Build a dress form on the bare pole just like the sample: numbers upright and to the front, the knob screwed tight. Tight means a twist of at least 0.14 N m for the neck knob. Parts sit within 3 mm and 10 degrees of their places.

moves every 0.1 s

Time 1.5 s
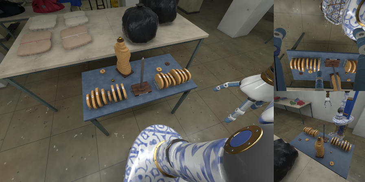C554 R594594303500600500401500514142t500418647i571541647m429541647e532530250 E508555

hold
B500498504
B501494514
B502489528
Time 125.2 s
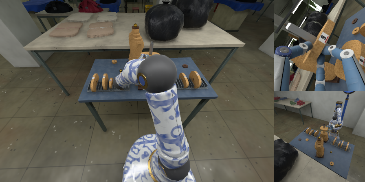C548 R514597402562495578504600503019t500474647i509509644m490509643e509543305 E493549

R500543500t500496500i514505502m488504503
R500530500t500499500i510503501m491503502
R500517500t500503500
R500507500i502500501m497501501
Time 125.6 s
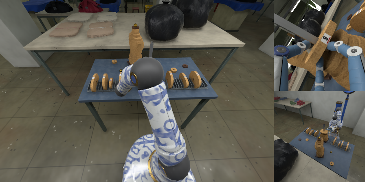C548 R514611402562495579504600503038t500471647i522514646m478513646e504549313 E493549

R500502500
Rm498502501
hold
R500500499m498503501
R499500495
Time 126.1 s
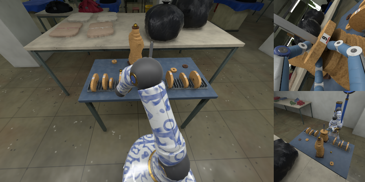C548 R513611401562495578504600503039t500473647i523514647m476512647e504549313 E493549

R497500490m499504500
R494500483
R490500477500499499500m500500499
R485500480498494498500m500498500
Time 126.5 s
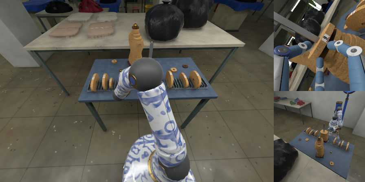C548 R510611393560495580505600503040t500473647i523514647m476515646e504547310 E493549

R479500489497489497500
R472502502495482495500
R467504513493477493500
R464505518491475492500
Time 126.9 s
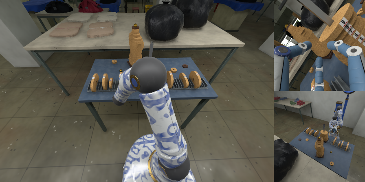C548 R496613396535499594513599496039t500473647i523514647m476514647e505545306 E493549

R462506519491474492500
R461506518491474492500
R461506518490474491500
R460506517490474490500
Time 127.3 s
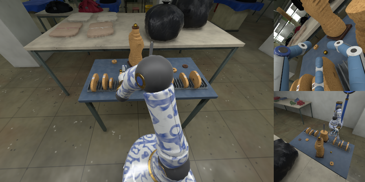C548 R478616404499511599528595490039t500473647i523514647m476514647e508543305 E493549

R461507517490475489500
R462510517490476487500
R464512516489476486500
R468515516489477485500
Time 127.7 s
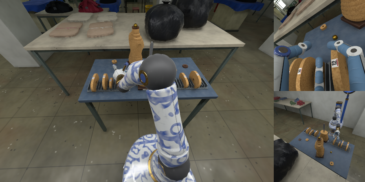C548 R460622411469529591550586489039t500473647i523514647m476514647e511544307 E493549

R472518515490479483500
R475518513490481481500
R476516509490482479500
R478510503491484478500
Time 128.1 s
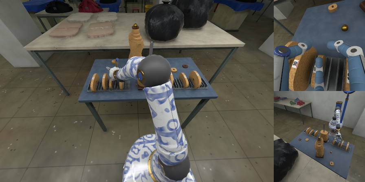C548 R448630415459552574575566495039t500473647i523514647m476514647e510547313 E493549

R480504495491486477500
R482495485492489476500
R483488478493491475500e466500474
R483484472495494474500e466501471
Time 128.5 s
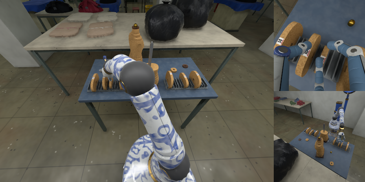C548 R441628408470573561594534504039t500473647i523514647m476514647e498548306 E493549

R485485469496497473500
R486490472498500476500
R489498479500501480500
R493504488500502487500
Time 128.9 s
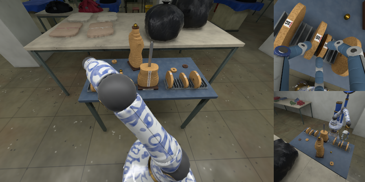C548 R436626397495581559600503505039t500473647i523514647m476514647e485551296 E493549

R496507496
hold
R500502500500500499500
hold
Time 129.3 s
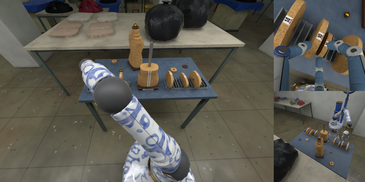C548 R436628396498581559600500504039t500473647i523514647m476514647e482553296 E493549

hold
R500505502
R500511503500500501500
R500516504
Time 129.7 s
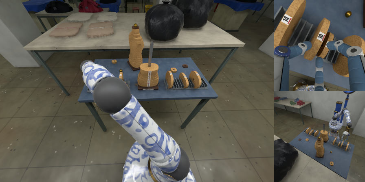C548 R436631397497581559600500504039t500473647i523514647m476514647e481554296 E493549

R500517504
R500515503
R500511502
R500506502
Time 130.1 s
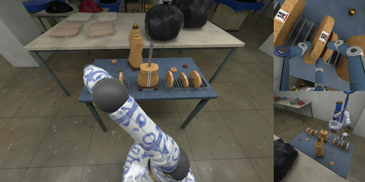C548 R436637399497581559600500504039t500473647i523514647m476514647e479556298 E493549

hold
hold
Rt500503500i497498500m503499500
Rt500505500i495497500m505498500
Rt500505500i495497500m505498500
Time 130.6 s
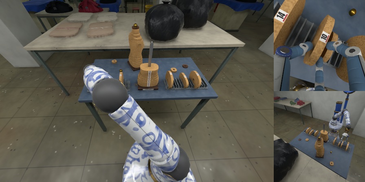C548 R436637399497581559600500504032t500476647i520512647m479512647e479556298 E493549

Rt500505500i495497500m505497500
Rt500505500i495497500m505497500
Rt500503500i495497500m505497500
Rt500500499i500499499m505497499
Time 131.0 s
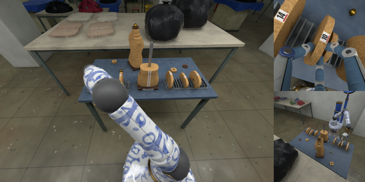C548 R436637399497581559600500504024t500479647i516510648m483510647e479556298 E493549

Rm506496499
Rt500500499m503497499
Rt500510497i489493496m508494496
Rt500518493i480488490m515490490
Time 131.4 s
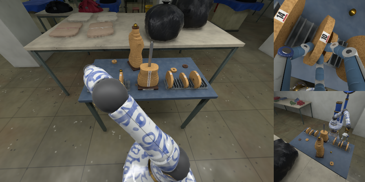C548 R436637399497581559600500504018t500479647i513509646m488509646e479556298 E493549

Rt500522489i476485485m521486485
Rt500522489i484486488m516486487
R500498500i490486491m511486490
R501492500t500520490i491486491
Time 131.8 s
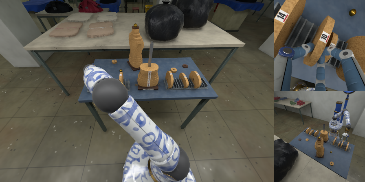C548 R436637399497581559600500504011t500480646i506508643m494508643e479556298 E493549

R501485500i491485491m510485491
R502476502501500501500
R504469506501500503500i492484491m509484491
R510469518502499509500
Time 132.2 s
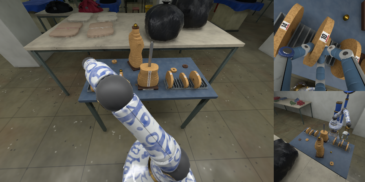C548 R437625401493580560600505505011t500479647i506507643m494507643e483553298 E493549

R516476531504498514500
R522488543507499520500t500522489i493484492m507484492
R524496549510500523500t500521489i485488488m514488488
R527500549512503524500
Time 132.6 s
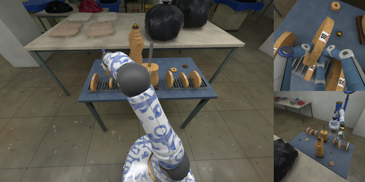C548 R445621420472567568594533507011t500479647i506507643m494507643e495550307 E493549

R528500543513505524500
R530494533514508523500
R532485521514510522500
R532475507514512520500e526491499
